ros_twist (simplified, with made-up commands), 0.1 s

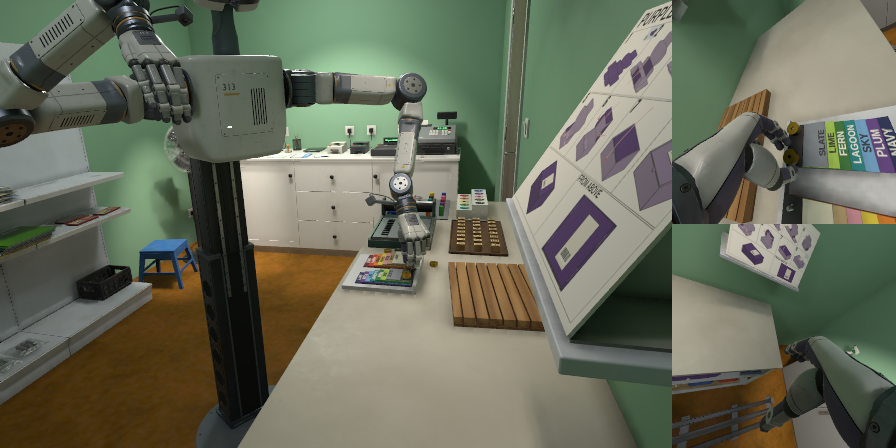R 456 -325 524, 0 0 -100, 100 0 0, 96, tips 15 -12 123, 21 106 124, 4 106 125, -13 107 122, -28 104 102. L 429 310 65, 0 -1 -100, -89 46 0, 30, tips 16 -24 124, 23 -69 125, 7 -70 125, -10 -40 66, -22 -39 59. Base. Camera 1233 -605 559, -74 60 -29, 64 77 -5

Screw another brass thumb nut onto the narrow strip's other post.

right_twist: {linear: {x: 0.000, y: 0.000, z: 0.000}, angular: {x: 0.00, y: 0.00, z: 0.00}}
right_gripper: {position: 0.096}
right_thumb: {thumb_x: 0.000, thumb_y: 0.000, thumb_z: 0.000}
right_index: {index_x: 0.000, index_y: 0.000, index_z: 0.000}
right_middle: {middle_x: 0.000, middle_y: 0.000, middle_z: 0.000}
right_ring: {ring_x: 0.000, ring_y: 0.000, ring_z: 0.000}
right_little: {little_x: 0.000, little_y: 0.000, little_z: 0.000}
left_twist: {linear: {x: 0.009, y: -0.005, z: 0.000}, angular: {x: -0.08, y: -0.01, z: 1.65}}
left_gripper: {position: 0.029}
left_thumb: {thumb_x: 0.000, thumb_y: 0.000, thumb_z: 0.000}
left_index: {index_x: 0.000, index_y: 0.000, index_z: 0.000}
left_middle: {middle_x: 0.000, middle_y: 0.000, middle_z: 0.000}
left_ring: {ring_x: 0.000, ring_y: 0.000, ring_z: 0.000}
left_little: {little_x: 0.000, little_y: 0.000, little_z: 0.000}
cmd_vel: {linear: {x: 0.000, y: 0.000}, angular: {z: 0.00}}
